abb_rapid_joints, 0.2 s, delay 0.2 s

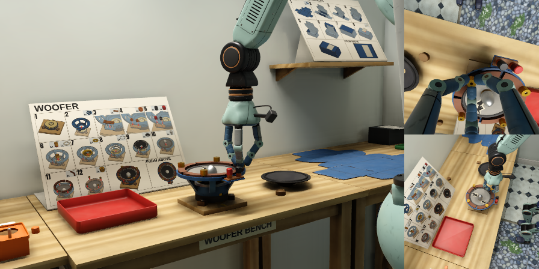R joints -12 25 116 -4 31 -55, 413 93 116, 1 0 -100, 34 94 0, 11, tips 0 -13 147, 12 7 146, -12 7 147. Torso joints 280. Base. Camera -349 746 321, 81 -57 -14, -58 -82 -3
MoveAbsJ [-12.4,24.9,116.0,-3.5,31.4,-54.7], vmax, fine, tool0;
g_MoveTo 11.0;
Set_thumb [0.0,-13.0,147.0];
Set_index [11.6,6.6,146.1];
Set_middle [-12.2,7.2,147.3];
Set_torso [280.0];
Set_base [0.0,0.0,0.0];

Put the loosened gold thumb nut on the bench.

MoveAbsJ [-12.4,25.0,115.8,-3.2,31.7,-104.7], vmax, fine, tool0;
g_MoveTo 0.0;
Set_thumb [0.0,-3.3,142.3];
Set_index [2.0,0.5,140.1];
Set_middle [-0.2,-0.7,140.3];
Set_base [-0.1,-0.2,0.0];
